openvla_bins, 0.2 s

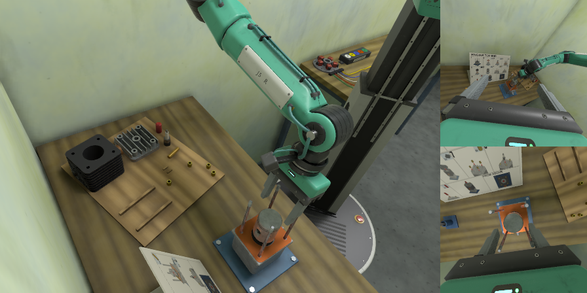R 122 124 641, -27 75 61, -57 -63 53, 65. L 510 63 337, -97 10 24, 2 -89 45, 110. Camera 754, 11 -68 -72

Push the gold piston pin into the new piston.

125 110 119 128 136 132 151 128 128 128 128 128 128 255
